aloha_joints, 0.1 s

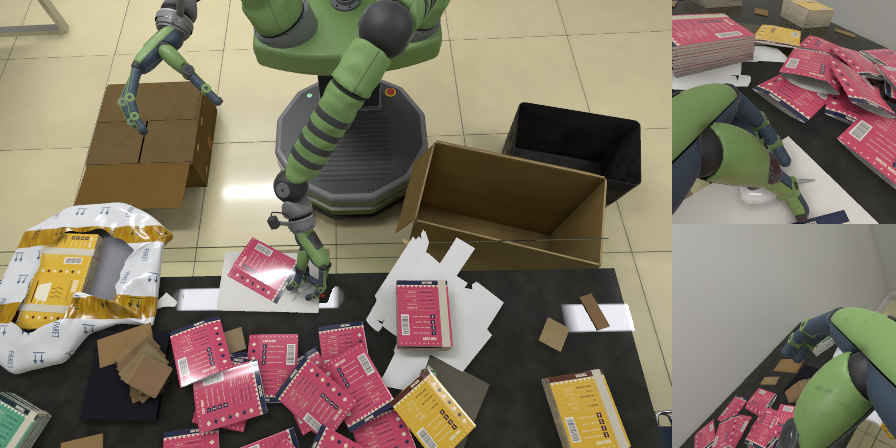R joints 2 -9 5 138 43 -33 17, 590 -294 415, 81 37 -45, 46 -89 8, 118, tips 15 -28 141, 23 110 144, 6 110 144. L joints -28 77 2 71 78 -49 -1, 801 -124 17, 56 -36 -74, -52 -86 3, 20, tips 15 -15 147, 15 -67 144, 6 -35 80. Torso joints 395. Camera 1098 14 1035, -42 -5 -91, 0 100 -5
[-0.480, 1.346, 0.029, 1.245, 1.366, -0.858, -0.022, 0.17, 0.015, -0.015, 0.147, 0.015, -0.067, 0.144, 0.006, -0.035, 0.080, 0.040, -0.152, 0.093, 2.407, 0.745, -0.581, 0.302, 1.00, 0.015, -0.028, 0.141, 0.023, 0.110, 0.144, 0.006, 0.110, 0.144, 0.395]

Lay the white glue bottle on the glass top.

[-0.480, 1.346, 0.028, 1.245, 1.365, -0.858, -0.023, 0.11, 0.014, -0.020, 0.147, 0.015, -0.061, 0.144, 0.006, -0.034, 0.081, 0.040, -0.152, 0.093, 2.407, 0.745, -0.581, 0.301, 1.00, 0.015, -0.028, 0.141, 0.023, 0.110, 0.144, 0.006, 0.110, 0.144, 0.395]
